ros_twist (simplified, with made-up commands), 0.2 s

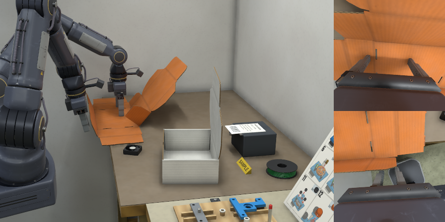R 337 65 889, 21 1 -98, -30 -95 -8, 30. L 548 250 865, 0 0 -100, -31 -95 0, 109. Base. Camera -162 -1395 1459, 47 82 -32, 87 -49 0

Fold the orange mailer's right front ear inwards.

right_twist: {linear: {x: 0.090, y: -0.087, z: -0.038}, angular: {x: 0.07, y: 0.17, z: 0.00}}
right_gripper: {position: 0.030}
left_twist: {linear: {x: 0.000, y: -0.002, z: 0.000}, angular: {x: 0.00, y: 0.00, z: 0.00}}
left_gripper: {position: 0.110}
cmd_vel: {linear: {x: 0.000, y: 0.000}, angular: {z: 0.00}}
